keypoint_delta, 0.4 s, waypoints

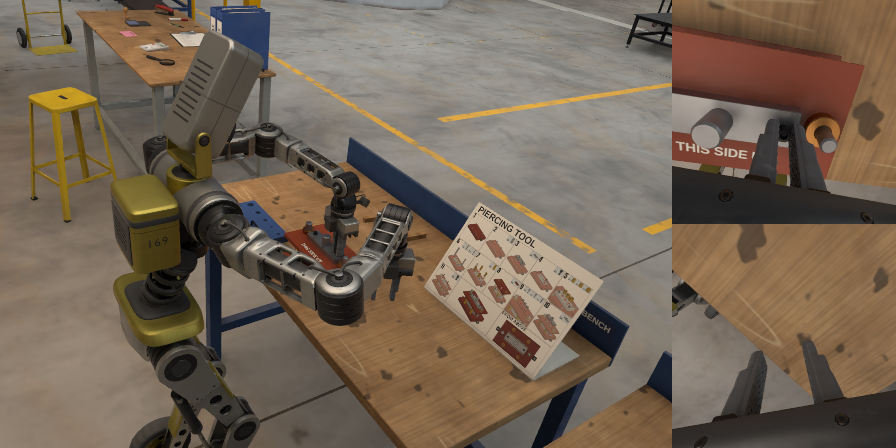R 200 840 1094, 0 100 0, 100 0 6, 35. L 100 904 1362, 1 100 0, 49 -1 -87, 12. Base. Camera 1032, 5 51 86, 99 -10 0

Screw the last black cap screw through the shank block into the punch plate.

R500500500 L499500500477500508523500490 B500500500
